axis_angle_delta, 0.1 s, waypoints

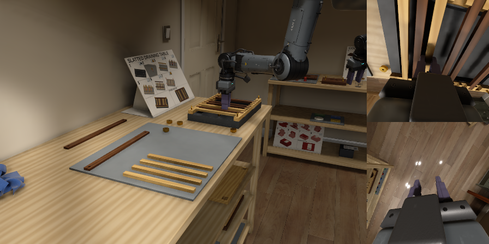R 408 -378 144, 29 -20 -94, -10 -98 18, 40. L 445 310 59, 0 0 -100, 68 -73 0, 16. Base. Camera -825 956 469, 89 -31 -32, -33 -94 0

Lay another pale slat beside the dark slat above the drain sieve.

right position: 0.0 0.0 0.0
left position: 0.0 0.0 -0.6; gripper: 1.2
base: 0.0 0.0 0.0
